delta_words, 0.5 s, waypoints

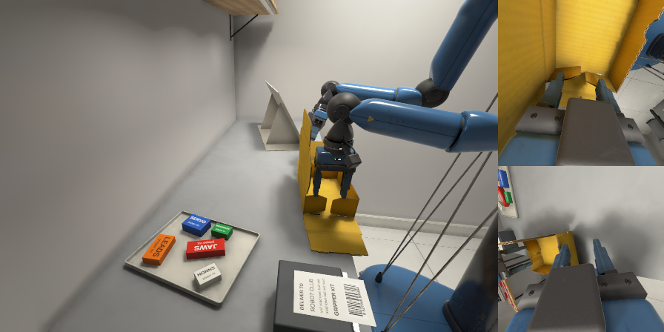R 226 324 863, -40 81 -43, 10 50 86, 46. L 218 348 558, 0 100 0, 99 0 -12, 62. Base. Camera 423, 0 44 90, 100 0 0

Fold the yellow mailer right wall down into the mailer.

R right 1 open 1 L right 2 down 3 near 1 tipaway 0 close 1 B500500500
